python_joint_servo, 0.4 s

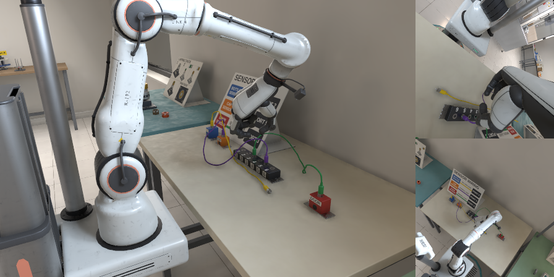R joints 4 7 103 -8 110 149, 500 77 169, 34 31 -89, -89 40 -20, 11, tips 24 43 155, 25 90 157, 9 61 106, -14 57 94, -30 55 85. Torso joints 464. Base. Camera -37 -744 529, 38 85 -35, 90 -43 -4
arm.servo_j([0.078, 0.117, 1.801, -0.136, 1.914, 2.593])
arm.gripper.move(0.011)
arm.move_thumb(0.024, 0.043, 0.155)
arm.move_index(0.025, 0.090, 0.157)
arm.move_middle(0.009, 0.061, 0.106)
arm.move_ring(-0.014, 0.057, 0.094)
arm.move_little(-0.030, 0.055, 0.085)
torso.move(0.464)
base.move(0.000, 0.000, 0.000)

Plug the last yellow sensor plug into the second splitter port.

arm.servo_j([-0.049, 0.229, 1.695, -0.421, 2.019, 2.689])
arm.move_thumb(0.024, 0.042, 0.155)
arm.move_index(0.024, 0.090, 0.157)
arm.move_middle(0.008, 0.061, 0.106)
